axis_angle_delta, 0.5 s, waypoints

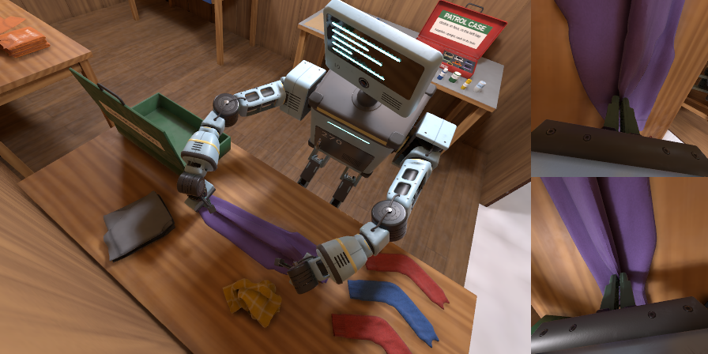R 588 -322 28, -25 1 -97, 97 1 -25, 4. L 559 130 23, -50 1 -87, -87 -1 50, 5. Base. Camera 923 78 941, -53 -26 -81, -57 81 11

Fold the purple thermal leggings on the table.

right position: 1.6 0.1 -0.4; rotation: 0.00 -1.00 -0.09 5.4; gripper: 2.6
left position: 1.5 0.1 -0.5; rotation: -0.10 -0.99 -0.07 5.6; gripper: 2.5
base: 0.0 0.0 0.0
